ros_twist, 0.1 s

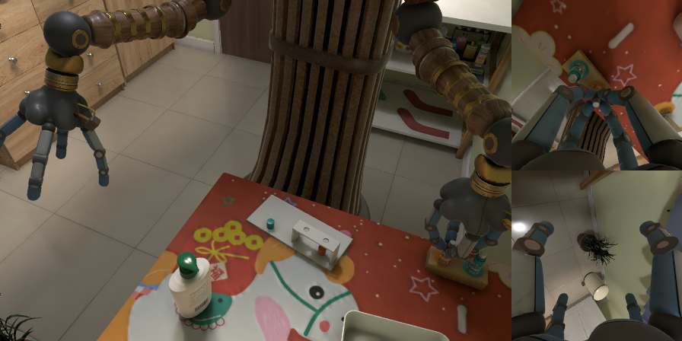R 707 -300 200, 50 -5 -87, 54 -76 35, 195, tips 0 -110 179, 110 0 179, 0 109 179, -110 0 179. L 377 494 80, 0 0 -100, 98 19 0, 16, tips 0 17 179, 19 0 179, 0 -19 179, -18 0 179. Base. Camera 1004 375 762, -63 -36 -69, -50 87 0

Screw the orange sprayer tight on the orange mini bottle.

right_twist: {linear: {x: -0.002, y: -0.004, z: 0.001}, angular: {x: 0.00, y: 0.00, z: 0.00}}
right_gripper: {position: 0.195}
right_thumb: {thumb_x: 0.000, thumb_y: 0.000, thumb_z: 0.000}
right_index: {index_x: 0.000, index_y: 0.000, index_z: 0.000}
right_middle: {middle_x: 0.000, middle_y: 0.000, middle_z: 0.000}
right_ring: {ring_x: 0.000, ring_y: 0.000, ring_z: 0.000}
left_twist: {linear: {x: 0.004, y: -0.003, z: -0.020}, angular: {x: -0.01, y: 0.01, z: -0.32}}
left_gripper: {position: 0.001}
left_thumb: {thumb_x: 0.000, thumb_y: 0.040, thumb_z: -0.007}
left_index: {index_x: 0.000, index_y: 0.000, index_z: 0.000}
left_middle: {middle_x: 0.000, middle_y: -0.034, middle_z: -0.008}
left_ring: {ring_x: -0.040, ring_y: 0.000, ring_z: -0.009}
cmd_vel: {linear: {x: 0.000, y: 0.000}, angular: {z: 0.00}}
